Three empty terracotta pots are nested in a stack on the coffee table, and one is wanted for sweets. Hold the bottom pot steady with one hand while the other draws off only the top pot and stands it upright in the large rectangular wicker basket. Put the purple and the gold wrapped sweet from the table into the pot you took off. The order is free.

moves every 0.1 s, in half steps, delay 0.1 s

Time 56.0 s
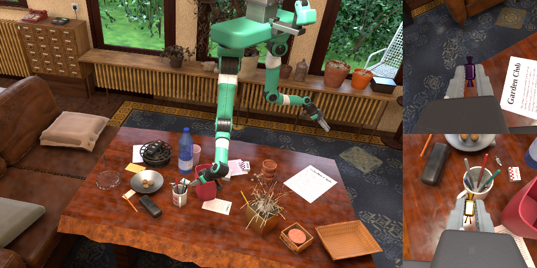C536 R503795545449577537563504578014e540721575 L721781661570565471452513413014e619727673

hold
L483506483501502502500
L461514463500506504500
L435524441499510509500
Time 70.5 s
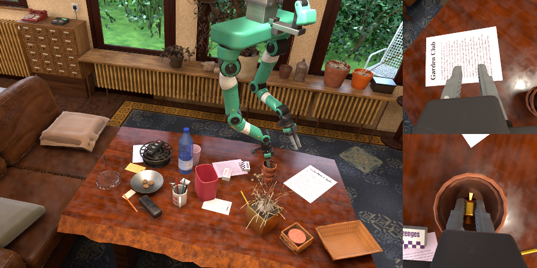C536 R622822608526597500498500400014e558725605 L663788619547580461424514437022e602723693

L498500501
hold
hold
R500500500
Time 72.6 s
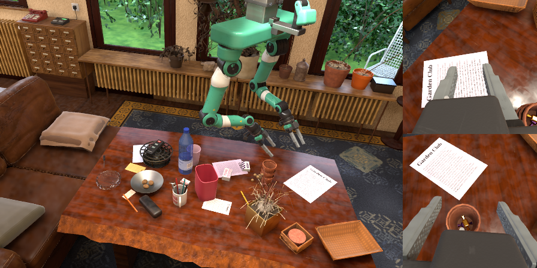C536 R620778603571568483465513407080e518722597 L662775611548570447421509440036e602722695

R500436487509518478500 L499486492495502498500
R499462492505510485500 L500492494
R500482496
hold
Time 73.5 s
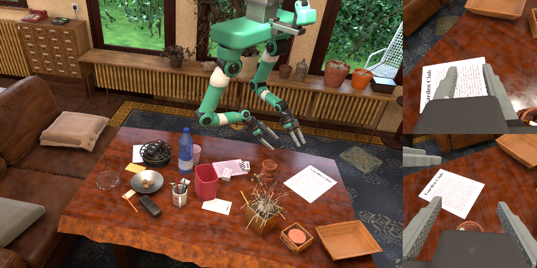C536 R620767601577560479459522412080e515721595 L662773609549568445420509440036e602722696

B488521493
B483531490
B479539488
B475546486
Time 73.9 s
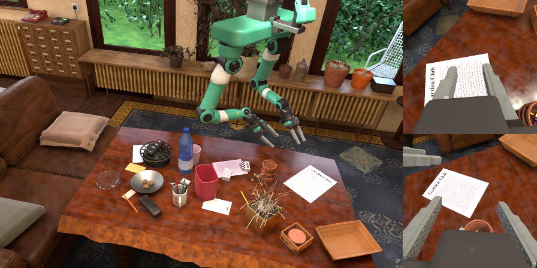C536 R622767611577560477457522413080e518721610 L664773618547568444419509442036e608722709

B472551485
B470555483
B469558482
B468560481
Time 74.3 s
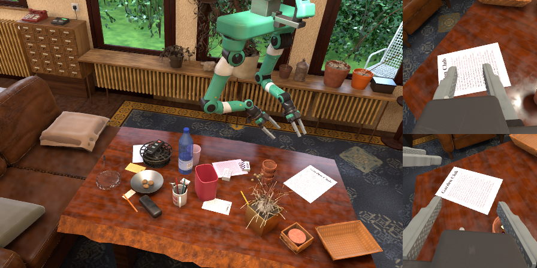C536 R629767633576560474453522415080e526721638 L671773639545568441416509446036e620722732

B467560482
B468559482
B469557483
B472552484
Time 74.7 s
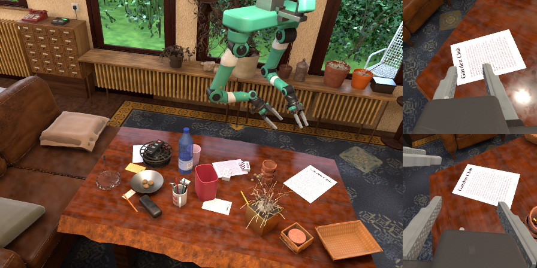C536 R638767658574560469448522418080e535721669 L681773661541568439413509451036e634722758

B475547485
B478540487
B482533490
L497500499 B486524493
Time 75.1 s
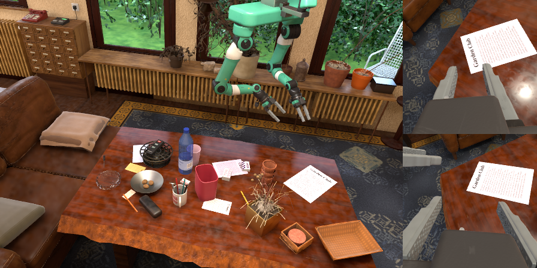C536 R646767675573560467445522420080e541721686 L688773677539568438411509454036e643722771

B491516495
hold
hold
hold
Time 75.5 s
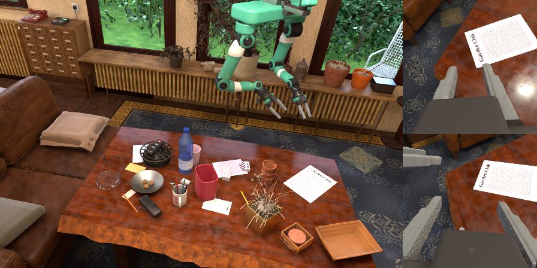C536 R649767683572560465443522421080e545721695 L691773683538568437411509456036e648722779

hold
hold
hold
hold
R500506500 L500506500
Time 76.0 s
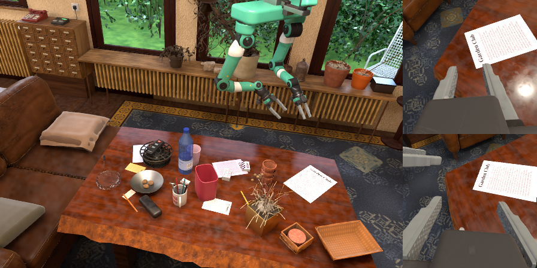C536 R648767682572560465444522420080e544721694 L691773683538568437411509456036e647722778

R500516500e500516500 L500516500e500516500
R500528500e500530500 L500528500e500530500
R500542500e500544500 L500542500e500544500
R500552500e500548500 L500552500e500548500
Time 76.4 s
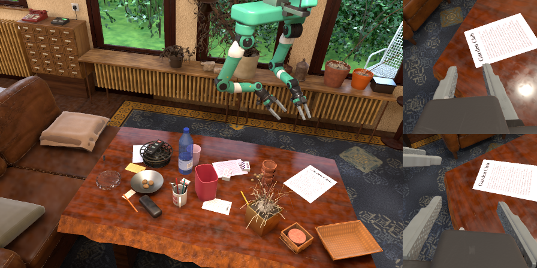C536 R649771682572560465444522420080e544725694 L691777683538568437411509456036e648726778

R500562500e502550499 L500562500e501550497
R500558500e502550499 L500558500e500550500
R500552500e500550500 L500552500e500550500
R500548500e500550500 L500548500e500550500
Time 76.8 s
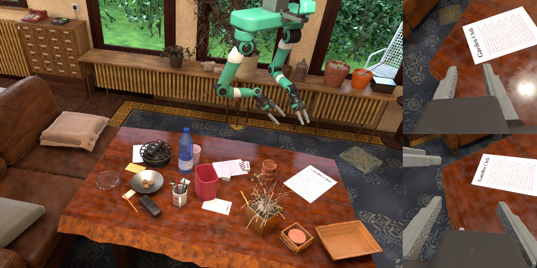C536 R649781682572560465444522420080e545734694 L691787683538568437411509456036e648735778

R500550500e500550500 L500550500e500550500
R500548500e500550500 L500548500e500550500
R500548500e500550500 L500548500e500550500
R500548500e500550500 L500548500e500550500
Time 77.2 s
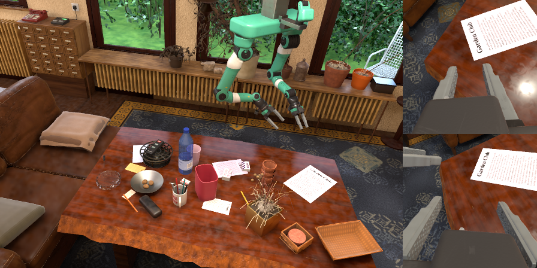C536 R649790682572560465444522420080e545744694 L691796683538568437411509456036e648744778

R500550500e500550500 L500550500e500550500
R500550500e500550500 L500550500e500550500
R500550500e500550500 L500550500e500550500
R500550500e500550500 L500550500e500550500
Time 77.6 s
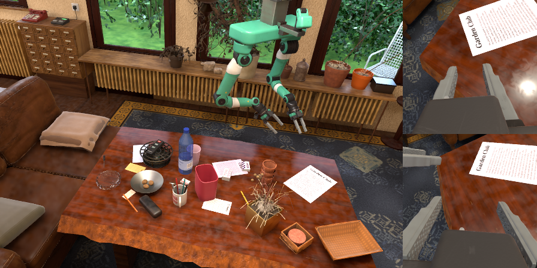C536 R649799682572560465444522420080e545753694 L691805683538568437411509456036e648753778

R500550500e500550500 L500550500e500550500
R500548500e500550500 L500548500e500550500
R500544500e500550500 L500544500e500550500
R500536500e497550499 L500536500e499550503
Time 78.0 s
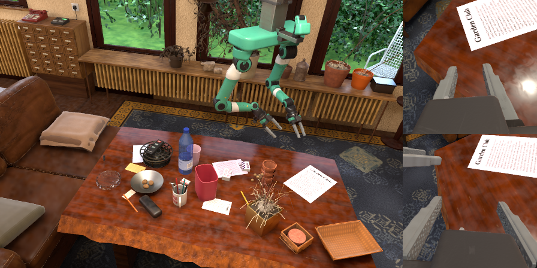C536 R649808682572560465444522420080e545762694 L691814683538568437411509456036e648763778

R500526500e497536499 L500524500e499536503
L500512500
R500504500
hold
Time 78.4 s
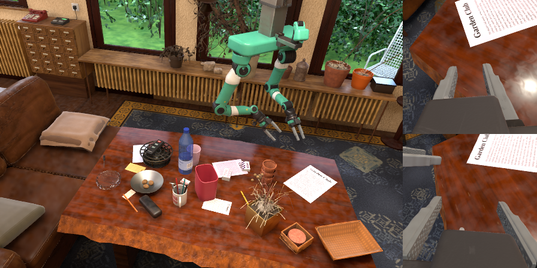C536 R649812682572560466444522420080e544766694 L691818683538568437411509456036e647767779

hold
R496506484500506500500 L488486479494504502500
R492510467502514499500 L475470456489508506500
R487518443503524497500 L458458426486516507500
R482524430503530497500 L446456405484522508500
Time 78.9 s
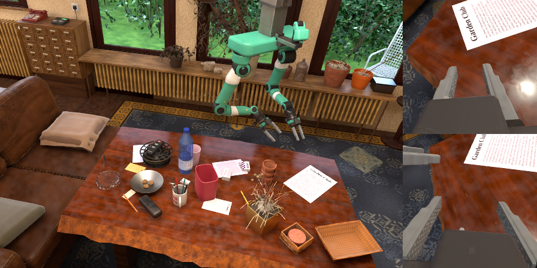C536 R648813678571560462440523424080e544766696 L688815678535566433409505458036e650768776

R476528419501534497500 L434464392486526509500
R471530415499536498500 L429474390489526510500
R465534411500536500500 L427484389493528509500
R462536410499536503500 L423492390494530507500
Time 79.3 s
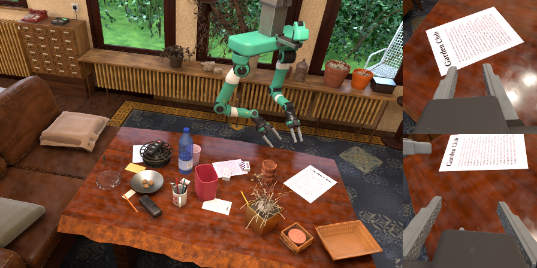C536 R644818666564559451427525436080e546767700 L678809662522562425405498470036e654770768

R458536409498536505500 L421496391498530505500
R456538410496536506500 L418498394500528504500
R451538409495536510500 L415498397501528504500
R449538410496534512500 L413498398501528502500
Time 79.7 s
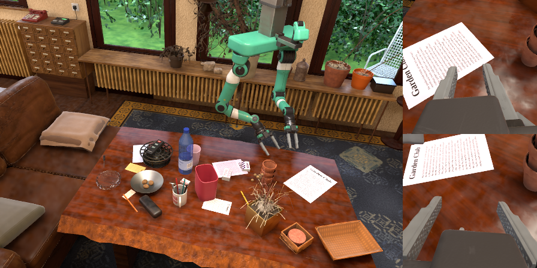C536 R637824650550560437415523453080e551768705 L664808642507561421401494487036e656772751

R448536411495532515500 L410496401503528501500
R446536411494530519500 L408494406504528500500
R448532417493528522500 L408492413504528499500
R453526426495524521500 L411490420504526499500
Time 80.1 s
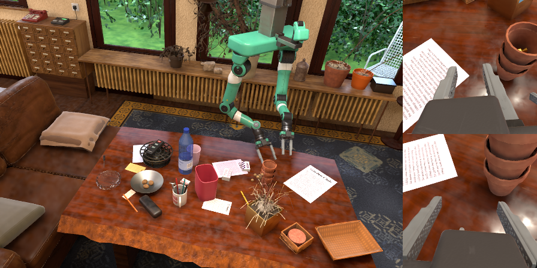C536 R626832631529561426404512473080e562771706 L646807622492562422400494506036e654768729

R463518439496520518500 L422488435504522499500
R470512454497514516500 L438490453504516499500
R482506475 L463494475504510499500
R492504490500504504500
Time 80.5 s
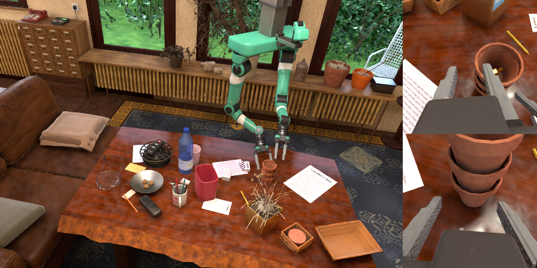C536 R620835621513562422401501484080e568772702 L633805611483564425402495518036e651762717

hold
L500500500
hold
hold
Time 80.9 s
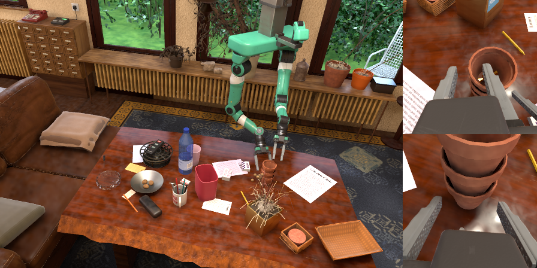C536 R619835620512562422401500485080e568772702 L632805610482564426402495519036e651762717

hold
hold
R501500497
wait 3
R502516482 L498508488
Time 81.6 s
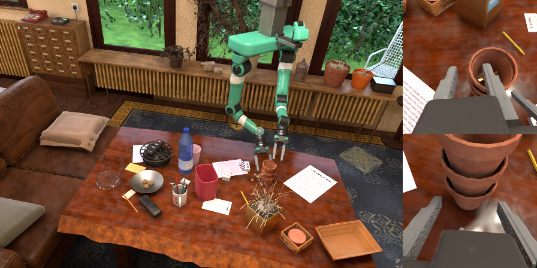C536 R619835620512562422401500485080e569772702 L632805610482564426402495519036e651762716

R506530464 L497514475
R510540452 L495520463498500501500
R510540452 L495520463
R506536459 L495522476
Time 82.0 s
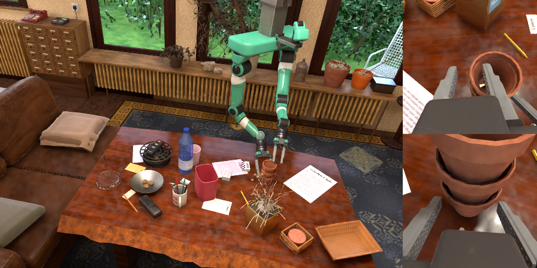C536 R621842612512561422401500485080e576772696 L631808605482564425402495519036e650758711

R506532464 L498522488
R505528466 L500522496
R506524470500498500496 L502522499
R503516480 L500522500
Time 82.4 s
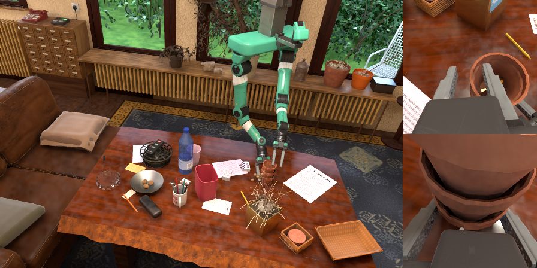C536 R622847606512561422401500484080e582771689 L631812603482564425402495519036e650756708

L501522502
R500502500502500499496
L500506500
R500500500500500500496
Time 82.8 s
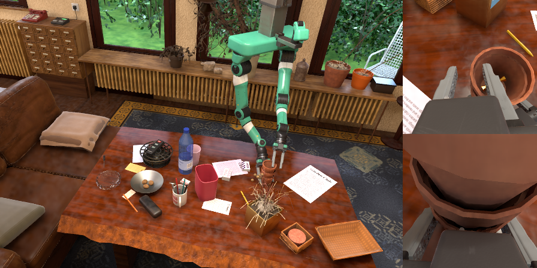C536 R622848605513562422401500484072e583770688 L631815603482564425402495519036e650756707

L500500500500500500496
R499502498500500500496
L500500500500500500496
hold
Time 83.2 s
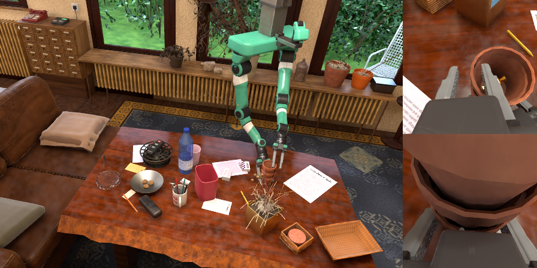C536 R622848605513562422401500484070e583770688 L631815604482564425402495519029e650755707

L499500498500500500496
hold
L500500500500500500496
hold
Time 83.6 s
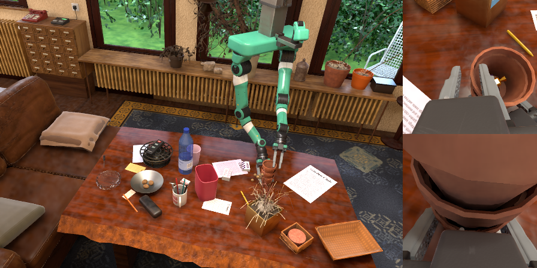C536 R622848605513562422401500484070e583770688 L631815603482564425402495519021e650755707

L500500500500500500496
hold
L500500500500500500496
hold
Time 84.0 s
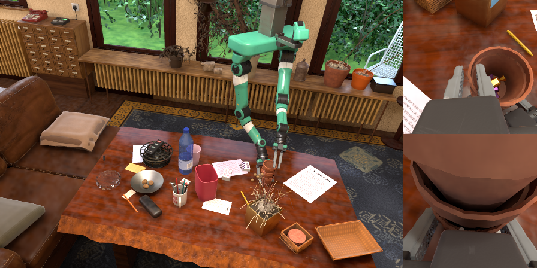C536 R622848605513562422401500484070e583770688 L631815604482564425402495519014e650755707

L500500500500500500496
hold
L499500498500500500497
hold
